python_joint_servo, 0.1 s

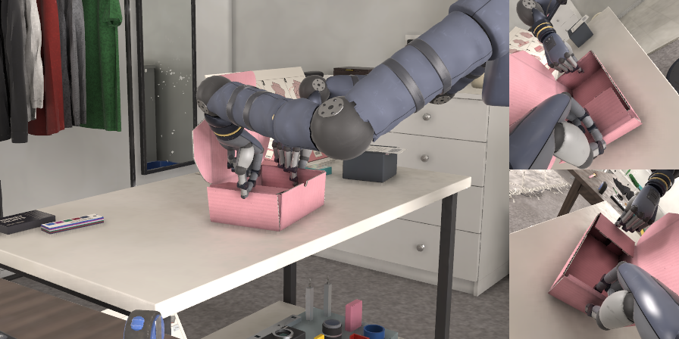R joints 47 31 -57 81 82 -64 -52, 534 -89 49, 1 2 -100, 10 99 2, 0, tips 14 40 123, 17 57 123, 7 46 60, -10 43 56, -22 42 51. L joints 46 31 -45 77 83 -79 -64, 546 147 77, 1 0 -100, 2 100 1, 0, tips 16 -30 123, 20 -37 112, 7 -44 69, -10 -40 61, -21 -40 55. Torso joints 719. Base. Camera -46 1423 413, 40 -89 -21, -91 -41 0
right.servo_j([0.821, 0.544, -1.002, 1.415, 1.437, -1.119, -0.900])
right.gripper.move(0.000)
right.move_thumb(0.014, 0.040, 0.123)
right.move_index(0.017, 0.057, 0.123)
right.move_middle(0.007, 0.046, 0.060)
right.move_ring(-0.010, 0.043, 0.056)
right.move_little(-0.022, 0.042, 0.051)
left.servo_j([0.797, 0.547, -0.785, 1.346, 1.445, -1.381, -1.120])
left.gripper.move(0.000)
left.move_thumb(0.016, -0.030, 0.123)
left.move_index(0.020, -0.037, 0.112)
left.move_middle(0.007, -0.044, 0.069)
left.move_ring(-0.010, -0.040, 0.061)
left.move_little(-0.021, -0.040, 0.055)
torso.move(0.719)
base.move(0.000, 0.000, 0.000)

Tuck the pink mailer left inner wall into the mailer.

right.servo_j([0.808, 0.524, -1.013, 1.369, 1.443, -1.117, -0.929])
right.gripper.move(0.001)
right.move_thumb(0.020, 0.072, 0.106)
right.move_index(0.021, 0.033, 0.110)
right.move_middle(0.007, 0.045, 0.063)
right.move_little(-0.021, 0.042, 0.051)
left.servo_j([0.784, 0.534, -0.794, 1.299, 1.438, -1.364, -1.156])
left.move_thumb(0.016, -0.042, 0.121)
left.move_index(0.017, -0.051, 0.122)
left.move_middle(0.007, -0.044, 0.066)
left.move_ring(-0.010, -0.040, 0.059)
left.move_little(-0.021, -0.040, 0.053)
torso.move(0.717)
